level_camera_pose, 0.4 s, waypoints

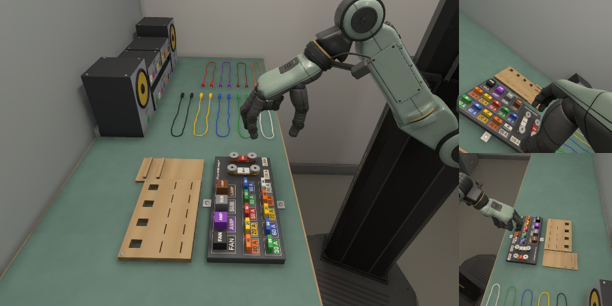R 106 340 499, 0 100 0, -100 0 1, 69, tips 19 12 149, 31 100 150, 8 100 150, -13 48 80. Base. Camera 525, 1 63 77, 100 -2 0
R526585375500600500400500501069t500500500i500500500m500500500r500500500 B500500500

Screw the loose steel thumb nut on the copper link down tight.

done
